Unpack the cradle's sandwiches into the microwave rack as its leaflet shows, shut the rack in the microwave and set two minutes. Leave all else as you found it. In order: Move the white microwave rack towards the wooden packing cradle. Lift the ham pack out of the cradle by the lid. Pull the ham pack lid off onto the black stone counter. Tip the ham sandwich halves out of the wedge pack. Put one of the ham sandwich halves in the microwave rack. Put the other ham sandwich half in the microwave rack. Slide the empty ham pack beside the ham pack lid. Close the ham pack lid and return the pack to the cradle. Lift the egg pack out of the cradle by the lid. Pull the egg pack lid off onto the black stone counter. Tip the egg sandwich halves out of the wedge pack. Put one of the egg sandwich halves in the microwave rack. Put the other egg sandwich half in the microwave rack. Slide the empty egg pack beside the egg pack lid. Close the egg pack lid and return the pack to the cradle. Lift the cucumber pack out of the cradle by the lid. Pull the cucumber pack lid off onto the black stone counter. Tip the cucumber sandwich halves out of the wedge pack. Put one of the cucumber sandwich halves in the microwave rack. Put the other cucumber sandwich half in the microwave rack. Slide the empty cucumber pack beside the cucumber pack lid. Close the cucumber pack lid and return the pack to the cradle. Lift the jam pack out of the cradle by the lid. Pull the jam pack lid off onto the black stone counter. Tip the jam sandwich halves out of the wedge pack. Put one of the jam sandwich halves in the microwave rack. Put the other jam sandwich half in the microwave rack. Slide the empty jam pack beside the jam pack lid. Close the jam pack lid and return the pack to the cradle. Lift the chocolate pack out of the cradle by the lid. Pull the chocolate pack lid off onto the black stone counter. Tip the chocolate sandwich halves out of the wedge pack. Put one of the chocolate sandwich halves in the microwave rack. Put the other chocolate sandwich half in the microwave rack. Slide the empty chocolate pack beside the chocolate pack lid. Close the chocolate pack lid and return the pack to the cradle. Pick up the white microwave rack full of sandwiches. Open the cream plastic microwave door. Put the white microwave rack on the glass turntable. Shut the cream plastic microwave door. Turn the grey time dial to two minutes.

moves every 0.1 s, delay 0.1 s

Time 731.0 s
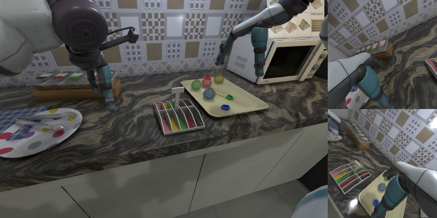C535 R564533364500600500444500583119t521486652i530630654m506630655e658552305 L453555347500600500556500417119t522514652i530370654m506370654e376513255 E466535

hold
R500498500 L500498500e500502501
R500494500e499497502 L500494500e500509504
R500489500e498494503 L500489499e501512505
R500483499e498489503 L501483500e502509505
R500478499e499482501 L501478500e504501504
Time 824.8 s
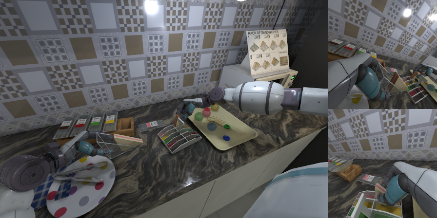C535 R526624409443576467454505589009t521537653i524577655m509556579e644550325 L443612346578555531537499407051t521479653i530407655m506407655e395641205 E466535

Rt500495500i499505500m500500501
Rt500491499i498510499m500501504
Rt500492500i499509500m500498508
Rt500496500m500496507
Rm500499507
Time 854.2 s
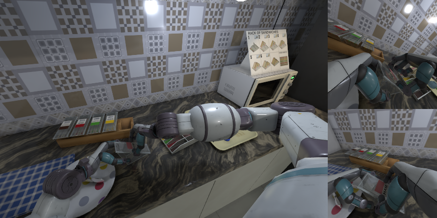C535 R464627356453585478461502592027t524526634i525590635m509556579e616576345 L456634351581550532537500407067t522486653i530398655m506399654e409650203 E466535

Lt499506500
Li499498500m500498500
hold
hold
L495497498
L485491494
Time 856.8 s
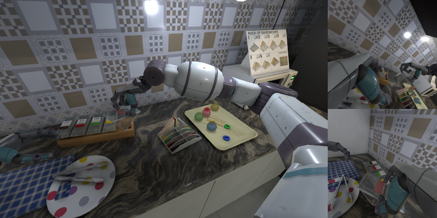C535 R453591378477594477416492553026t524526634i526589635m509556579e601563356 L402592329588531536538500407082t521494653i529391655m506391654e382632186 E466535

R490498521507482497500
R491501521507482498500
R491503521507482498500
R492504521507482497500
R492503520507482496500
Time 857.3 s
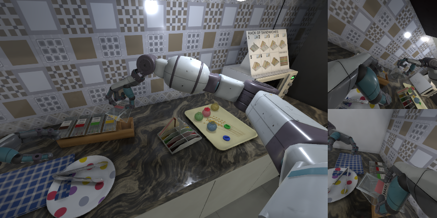C535 R448591389488598483403492522026t524526634i526589635m509556579e588563361 L402592329588531536538500408082t521494653i529391655m506391654e382632186 E466535

R492503520507482496500
R492504520507482497500
R493504521507482497500
R494503518507484497500e474495505
R495502514505488498500e480494504
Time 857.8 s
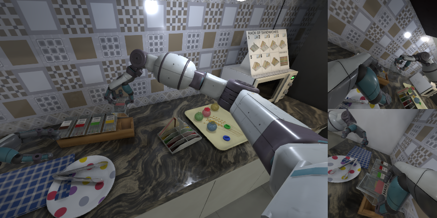C535 R445593400498600493401497489026t524526634i526589635m509556579e573564365 L402592329588531536538500407082t521494653i529391655m506391654e382632186 E466535

R496501508503493498500
R499502505502496498500
hold
hold
hold
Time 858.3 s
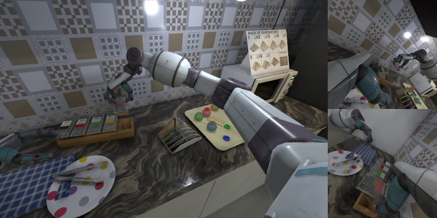C535 R444593403501600497402500479026t524526634i526589635m509556579e567562366 L402592329588531536538500408082t521494653i529391655m506391654e382632186 E466535

R500500500
R500506500
R500516500
R500527500
R500534501
R500535500
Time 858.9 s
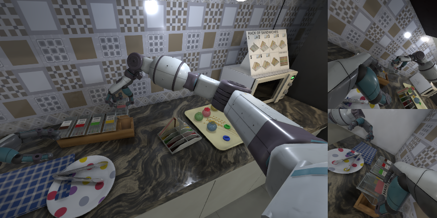C535 R444601403501600497402500479026t524526634i526589635m509556579e567565365 L402592329588531536538500408082t521494653i529391655m506391654e382632186 E466535

R500530500e504511497
R500526500e504508498
R501527500e503510497
R500527499e502512496
R500520500e501508497
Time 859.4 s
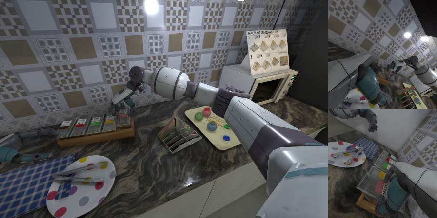C535 R444616403501600497402500479027t524526634i526589635m509556579e568571364 L402592329588531536538500408082t521494653i529391655m506391654e382632186 E466535

R500514500t503521493
R500511500
R500508500
hold
hold
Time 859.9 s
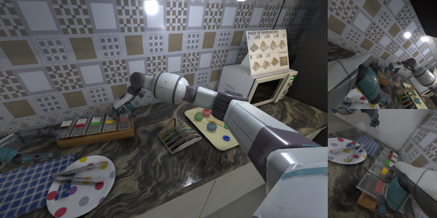C535 R444622404501600497402500479027t525526634i526589634m509556579e568574363 L402592329588531536538500408082t521494653i529391655m506391654e382632186 E466535

hold
Rt501511497i501489496
Rt500501500i500499500
Rt500499500i500501500
hold
Rt500498500i500501500
Ri500501500
R500496500t501498500
R500486500i500502500
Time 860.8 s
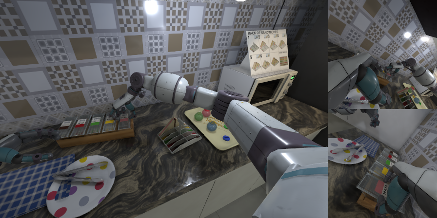C535 R444622404500600497402500479029t525524634i526591634m509556579e568575363 L402592329588531536538500408082t521494653i529391655m506391654e382632186 E466535

R496476500
R489470501501500500500t499500500i499501501m500499506
R475476502t499501500m500498509
R460488504502500500500m500498509e463492505
R455499504m500500507e459495503
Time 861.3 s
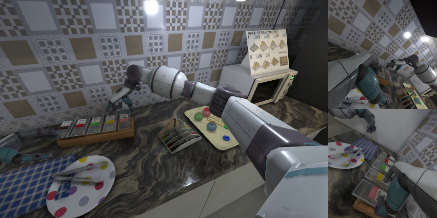C535 R439612404500600498402500480031t525523634i525593635m509554584e563571365 L402592329588531536538500407082t521494653i529391655m506391654e382632186 E466535

R464502504502500501500m500501505
R478500502
R490500501m500500502
R496500500
hold
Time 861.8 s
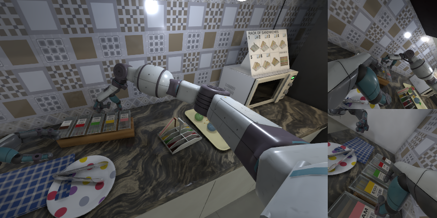C535 R424611406500600500402500479030t525523634i525593635m509554592e549569365 L402592329588531536538500407082t521494653i529391655m506391654e382632186 E466535

hold
hold
hold
hold
R501506493
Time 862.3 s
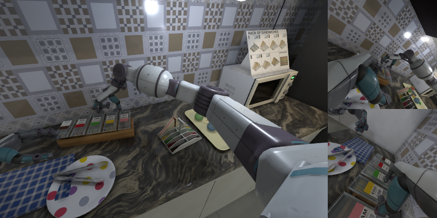C535 R424611406499600500402499480030t525523634i525593635m509554593e548570365 L402592329588531536538500408082t521494653i529391655m506391654e382632186 E466535

R502513487
R503518485500500499500
R503517488
R502515492
R501514496
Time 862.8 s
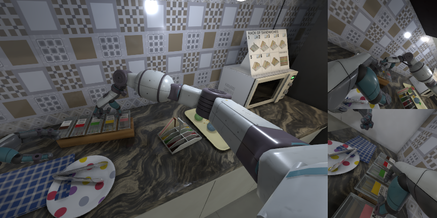C535 R425618400500600500402500480030t525523634i525593635m509554593e551573365 L402592329588531536538500408082t521494653i529391655m506391654e382632186 E466535

R500511500
R500509501
R500506500
Rt499500500
hold
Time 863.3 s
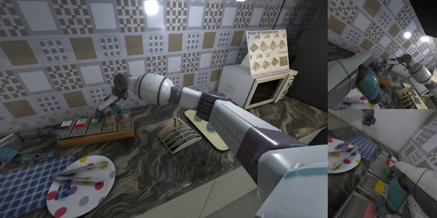C535 R425622400501600500402501480030t524523634i525593635m509554593e552575364 L402592329588531536538500408082t521494653i529391655m506391654e382632186 E466535

hold
Rt500502500i500498500
Rt500505500i500495500
Ri500498500
Ri500501500
Rt500502500i500496499
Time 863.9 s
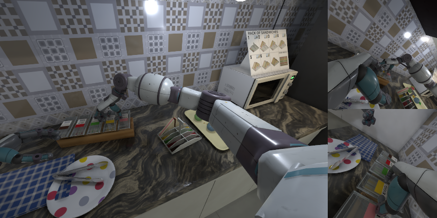C535 R425622400501600500402501480027t524525634i525591636m509554593e551575364 L402592329588531536538500408082t521494653i529391655m506391654e382632186 E466535

Rm500500498
Rt501502499i501494499m500500497
Rt501503499i501495499
Rm500500498
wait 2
R500499500499499501500e501497501
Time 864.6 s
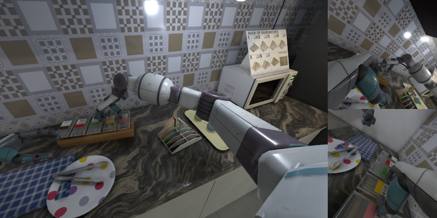C535 R425622400501600500402501480026t524525634i525590635m509554589e551575364 L402592329588531536538500408082t521494653i529391655m506391654e382632186 E466535

R500493501498499501500
R500485501
R500478501498500500500
R500471499t500504498i501495498m500500499
R500467499t500506498i501494498
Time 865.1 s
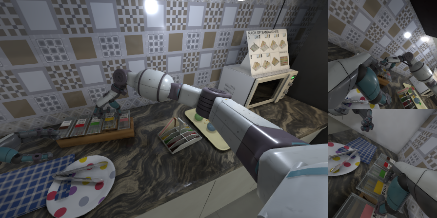C535 R425615400501600497402500479026t525525634i525589635m509554589e551572365 L402592329588531536538500407082t521494653i529391655m506391654e382632186 E466535

R500462500
R500460500t500506498i501492498m500500499e498480504
R500458499500501500500e499478504
R502460496500503500500t500508498i501491498m500500498e503479503
R506469489499509500500
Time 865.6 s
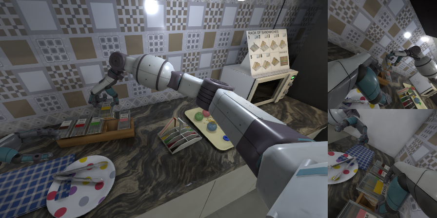C535 R425595399500600498402500480026t525526634i525589636m509554588e551563366 L402592329588531536538500407082t521494653i529391655m506391654e382632186 E466535

R510481483499515500500t500509497i501490496
R512492478499519500500
R512496477499520501500
R512498476499520501500t500511497i502489496m500500498
R512499476499519501500
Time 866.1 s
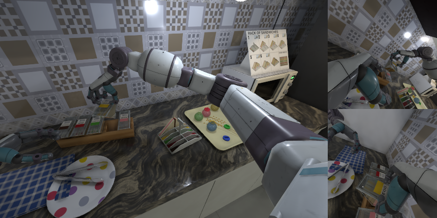C535 R430588390499600496400499509026t525526634i525589636m509554586e562559367 L402592329588531536538500408082t521494653i529391655m506391654e382632186 E466535

R512498476499519501500t500512496i502487495e523494498
R513499476499519500500e520493498
R513499476499520500500
R513501475499520500500t500514496i502486495m500501499
R513502475499520500500
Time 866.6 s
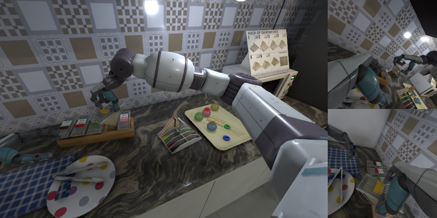C535 R436588377497600496410499543026t524526634i525589636m509554584e574557366 L402592329588531536538500408082t521494653i529391655m506391654e382632186 E466535

R513504475499520500500t501515495i503485494m500500498 L501501500
R514505474499520500500 L506505503501500498500
R515507474499520500500t501516494i503484493m500500499e504500499 L514510506502500495500
R515508473499519500500 L525517511503500492500
R515508474499519500500 L533521514504500490500
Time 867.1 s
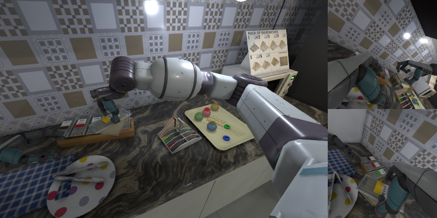C535 R443591364494600496430499572026t524526634i526589636m509555582e578558365 L406594330589526537538500407082t521494653i529391655m506391654e385634186 E466535

R514509475499518499500t501518494i502482493m500500499 L537525515505500489500
R513507478499517499500 L536524515505500489500
R510505481499514499500e490500502 L527518512504500491500
R508505484499511499500t501520493i503481492m500500499 L518512508502500494500
R506504489500508499500 L510506504501500497500
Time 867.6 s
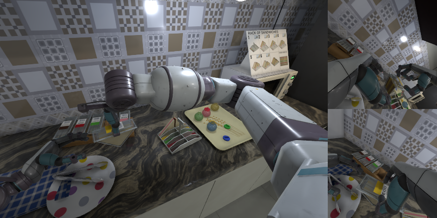C535 R450594353492600496454499589026t524526634i525589636m509555581e576560364 L422604337592508538538500407082t521494653i529391655m506391654e402647189 E466535

R504503493500505499500i504480491m500501499 L506504502501500498500
R502501496500503499500t502521492i504479491m500501499
L501501500
hold
hold
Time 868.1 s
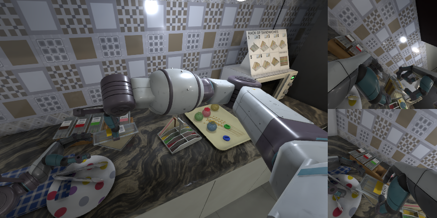C535 R451595350492600497461500592026t524526634i526589636m509556580e574560365 L425605338593505538538500407082t521494653i529391655m506391654e406649190 E466535

L507504503501499497500
L516508507503499494500
Rt502522492m500500499 L528510511503500492500
L534506514503500493500
L536502515
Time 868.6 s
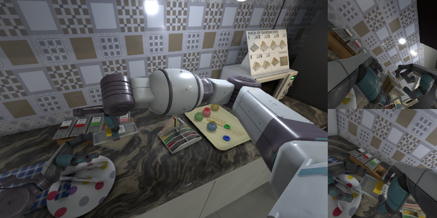C535 R451595350492600497460500592026t524526634i526589636m509556579e574560365 L432608341592496538538500408082t521494653i529391655m506391654e413653192 E466535

L534500514
L527500511
L520500509
L513501507
L509501506
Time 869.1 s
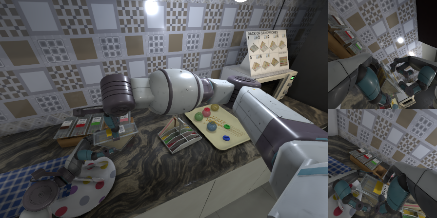C535 R451595351492600497460500592026t525526634i526589636m509556579e574560366 L446607347592494538538501408082t521494653i529391655m506391654e421656198 E466535

hold
hold
hold
Lt500497500m500502500
Lt500494500i500504500m500505500
hold
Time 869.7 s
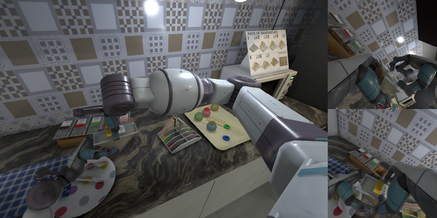C535 R451595351492600497460500592026t525526634i526589636m509556579e574560366 L447607348592494538538501408081t521492653i529391655m506392654e421656198 E466535

Lt500495500m500505500
Lt500495500i500504500m500505500
Li500504500m500505500
Lt500496500i500504500m500505500
Lt500496500i500504500m499505500
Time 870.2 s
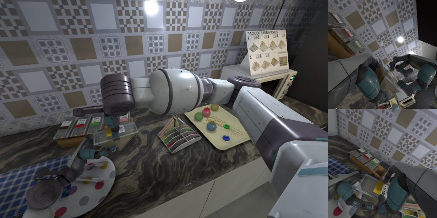C535 R451595351492600497460500592026t525526634i526589636m509556579e574560366 L447607348592494538538501408066t521485653i529397655m506400654e421656198 E466535

Li501504500m499505500
Lt500496500i501505500m500499500
Lt500496500i500505500m500499500
Lt500496500i500505500
Lt500496500i500501500
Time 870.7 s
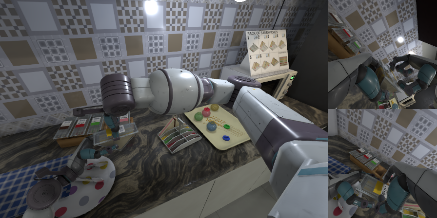C535 R451595350492600497460500592026t525526634i526589636m509556579e574560366 L447607348592494538538501408057t521479653i530403655m506401655e421656198 E466535

Lt500495499i500504499m500502499
Lt501481497i500514498m500507499
Lt503468492i499524495m500512497
Lt503464490i499526494m500513497
Lt503463490i499527494m501514497
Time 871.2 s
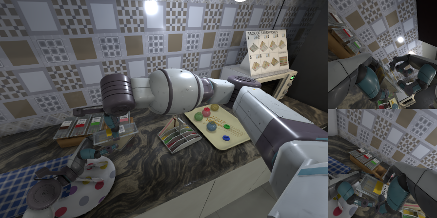C535 R451595350492600497460500592026t525526634i526589636m509556579e574560366 L447607348592494538538501408052t521476653i530404655m505403654e421656198 E466535

hold
Li500527494
hold
hold
Rt501512496i501489496
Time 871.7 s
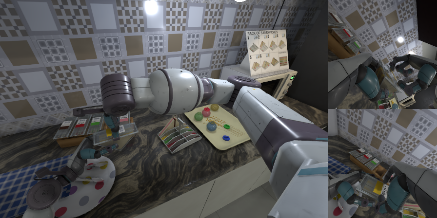C535 R451595350492600497460500592026t525526634i526589636m509556579e574560366 L447607348592494538538501408052t521476653i530405655m506404654e421656198 E466535

Rt500501500i500499500
Rt500499500i500501500
hold
Rt500498500i500502500
Rt500498500i500502500
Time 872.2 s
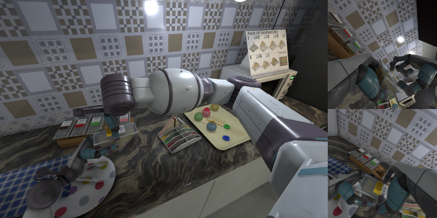C535 R451595350492600497460500592028t525525634i526589636m509556579e574560366 L447607348592494538538501408052t521476653i530405655m506404654e421656198 E466535

Rt500497502i500503500
Rt500499500i499503500m500499506
Rt500500499m500498509 Lt504462489m500513497
Rt500501498m500498509
Rm500500507
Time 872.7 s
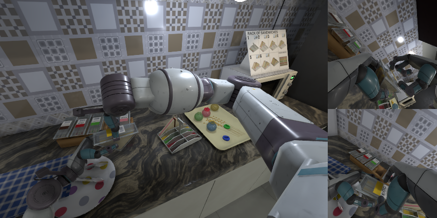C535 R451595351492600497460500592031t525523634i525593636m509554586e574560366 L447607348592494538538501408052t521477653i530405655m506404654e421656198 E466535

Ri500500499m500501505
hold
Rm500500502
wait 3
R497502503
hold
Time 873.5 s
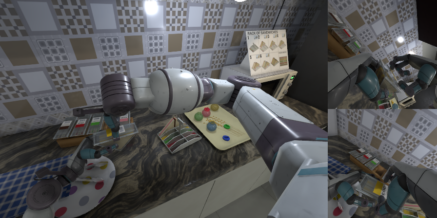C535 R451595350492600497460500592030t524523634i525593635m509554593e574560366 L447607348592494538538501408052t521476653i530405655m506404654e421656198 E466535

R498502503
Rt500501500
hold
hold
R499502502500500498500 Lt505463489
R500501502501500496500
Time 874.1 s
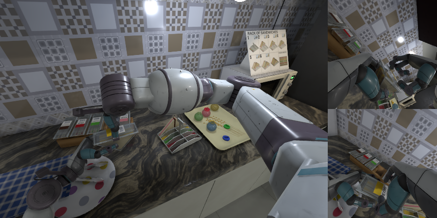C535 R451595351492600497460500592030t524523634i525593635m509554593e574560366 L447607348592494538538501408051t521476653i530405655m506404654e421656198 E466535

R500500502502500495500t499501499
R500500501502500495500
R500501501502499495500
R500503501502499495500
R500505502502500495500t500499500
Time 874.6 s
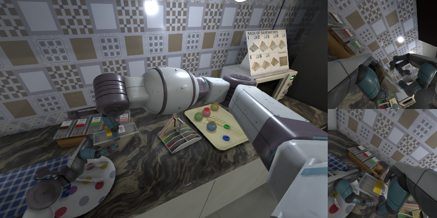C535 R452595351500600500460500592029t524524633i525593635m509554593e570559367 L447607348592494538538501408051t522476653i530405655m506404654e421656198 E466535

R500508502
R500510502501500498500
R500511502
R500510501500500498500t501500501 L499501503500500499500
Ri500500502
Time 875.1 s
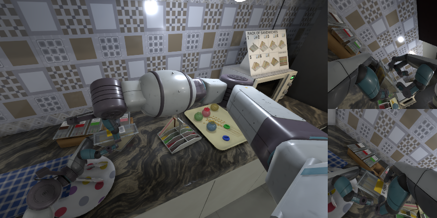C535 R452598351504600503460499592030t524523633i525593634m509554593e567559367 L447608348592495538538500408051t521477653i529405654m505404654e421656198 E466535

hold
Ri499499503
hold
Ri500495501
hold
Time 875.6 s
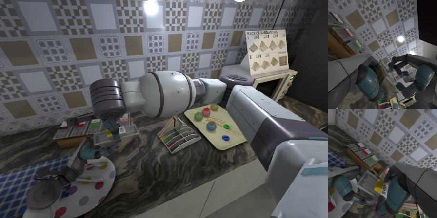C535 R452598351505600504460499592030t524523634i524593634m509554593e567559367 L447608348592495538538500408051t521477653i529405654m505404654e420656198 E466535

hold
hold
Rt500501500i500500501
Rt500510498i501493499m500500498
Rt501517496i502486496m500499496
Rt501522494i503481494
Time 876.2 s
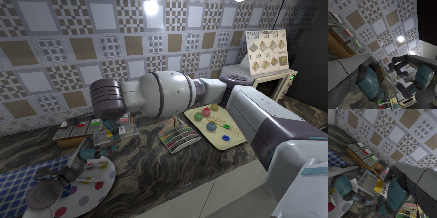C535 R452598351505600503460499592028t524524634i525590634m509554592e567559367 L447608348592495538538500408052t520477653i529405654m505404654e421656198 E466535

Rm500500496
Rt502521493i503480494m500500496
Rm500500496 L499500502
Rm500500496 Lt507462489
hold
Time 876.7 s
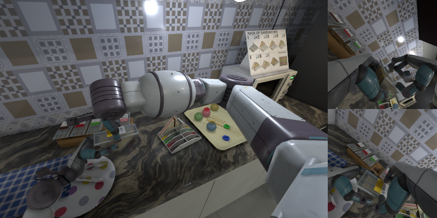C535 R452598351505600503460499592026t524525634i525590633m509554586e567559367 L447608348592495538538500408052t520477653i529405654m505404654e421656198 E466535

Rm500500496
hold
R498504501
R498500501499499500500m500501498e501496500
R497496501e502494501
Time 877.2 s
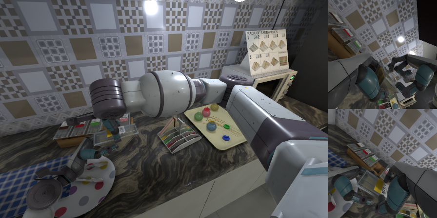C535 R452597351505600503460499592026t524526634i525590634m509554581e567559367 L447608348592495538538500408052t520477653i529405654m505404654e421656198 E466535

R497493501498500501500
R499489502498500501500m500501499 L498501502499500502500
R503486504 L497502502497500506500
R509481509499500501500 L496499501495500511500
R516476514 L497500499494500515500
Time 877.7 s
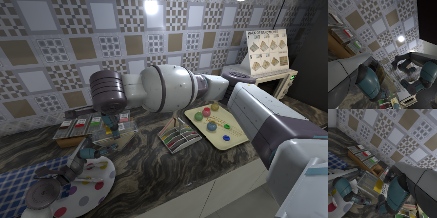C535 R453592351503600501459500591026t525526634i525589635m509555579e569556366 L447607347592498538538500408051t523477653i530405655m506405654e419655198 E466535

R521479526499501502500 L497499498493500517500
R523489540499501503500e540494491 L497500498492501518500
R522499550498502504500e543498489 L496501499492501518500
R521502554498502505500e541499488 L496500500492500518500
R520503554498502505500 L496501500492500518500
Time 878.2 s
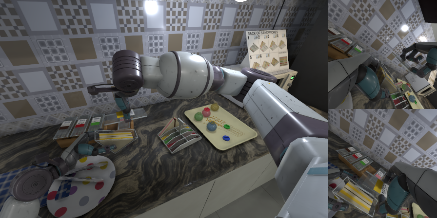C535 R462584366499600500461500592026t525526634i525589635m509556579e585553364 L445608347589529536537500407051t523477653i530405655m506405654e404647201 E466535

R520501553499502505500 L497500499492501518500
R520500552499502505500 L496499499492501518500
R521502552498502505500 L497500499492500518500
R521506552498502505500e520500491 L498500500494500515500
R520510552499502504500e517501492 L498501500495500511500
